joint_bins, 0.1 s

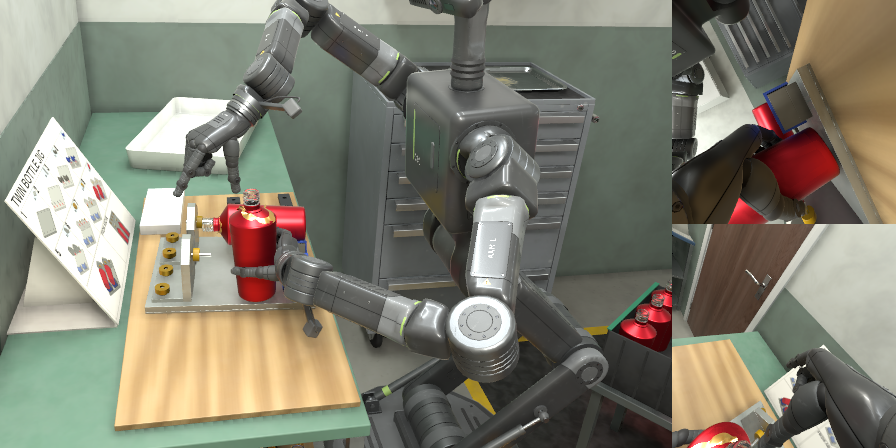R joints 129 9 -113 95 76 -45 71, 522 103 261, 18 10 -98, 86 46 21, 72, tips 15 -12 123, 16 105 124, 6 44 74, -10 41 66, -22 39 59. L joints 45 58 -59 114 128 -32 -151, 443 81 95, 73 -62 -29, 66 75 4, 67, tips 14 0 124, 21 -83 126, 4 -82 126, -13 -83 121, -28 -87 109. Torso joints 249. Base. Camera 554 1194 762, -21 -86 -46, -98 21 5

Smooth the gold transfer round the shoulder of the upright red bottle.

127 128 127 129 125 128 131 191 128 128 128 128 128 128 128 128 128 128 128 128 128 128 128 128 128 128 128 128 128 128 140 128 128 128 128 128 128 128 128 128 128 128 128 128 128 128 128 128 128 128
